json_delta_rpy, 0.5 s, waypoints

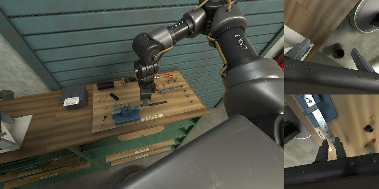R 435 -212 114, 0 -1 -100, 90 -44 0, 19. L 470 303 190, 0 0 -100, -97 -23 0, 110. Base. Head -27 50. Camera 120 -34 593, 57 -29 -77, -45 -89 0

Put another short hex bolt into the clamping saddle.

{"right": {"position": {"x": -19.5, "y": -200.7, "z": -12.5}, "rotation": {"roll": 0.3, "pitch": 0.1, "yaw": 26.4}}, "left": {"position": {"x": -0.5, "y": -0.3, "z": 0.5}, "rotation": {"roll": 0.0, "pitch": -0.1, "yaw": 0.0}}}
